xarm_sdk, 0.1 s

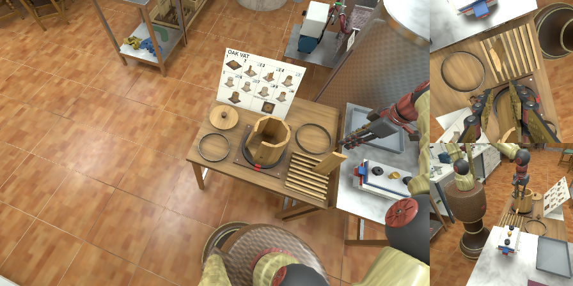R 575 -21 1107, -1 16 -99, -99 12 3, 27. Base. Camera 29 224 1760, 37 23 -90, 53 -85 0
arm.set_servo_cartesian([575.2, -21.3, 1107.1, 178.3, 8.9, -97.2])
arm.set_gripper_position(176)
base.move(0.0, 0.0, 0.0)

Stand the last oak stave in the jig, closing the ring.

arm.set_servo_cartesian([577.6, -35.9, 1106.4, 176.8, 6.0, -88.4])
base.move(0.1, 0.0, 0.0)
